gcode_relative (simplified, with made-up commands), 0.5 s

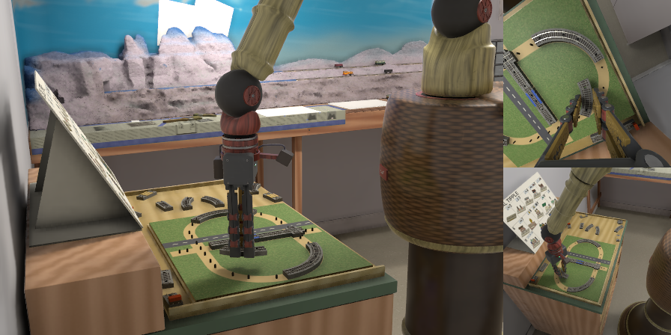R 562 331 73, 0 -1 -100, 16 99 -1, 24. Base. Camera 595 1295 468, -5 -97 -25, -100 6 -3

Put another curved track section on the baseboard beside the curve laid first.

G91 G1 X-26.1 Y41.5 Z-15.0 A0.1 B-0.1 C3.4 S13.9
